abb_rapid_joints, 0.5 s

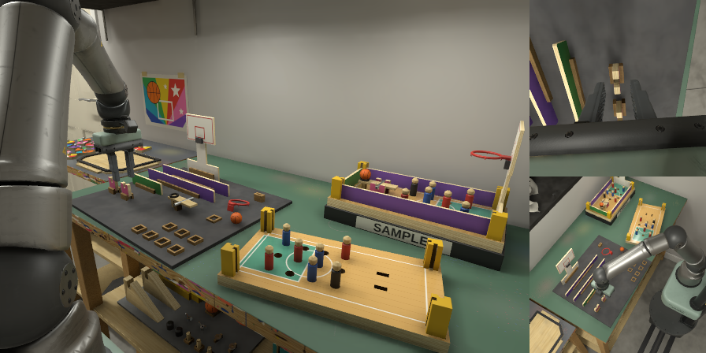R joints -47 28 1 91 0 61 140, 404 405 930, 0 0 -100, -100 3 0, 32. Torso joints 427. Base. Camera -36 -403 1221, 76 56 -33, 60 -80 1
MoveAbsJ [-47.4,28.1,0.9,90.9,-0.5,61.1,140.0], vmax, fine, tool0;
g_MoveTo 31.6;
Set_torso [427.0];
Set_base [0.0,0.0,0.0];

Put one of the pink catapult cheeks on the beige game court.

MoveAbsJ [-47.4,29.9,0.7,92.4,-0.4,57.8,140.3], vmax, fine, tool0;
g_MoveTo 24.7;
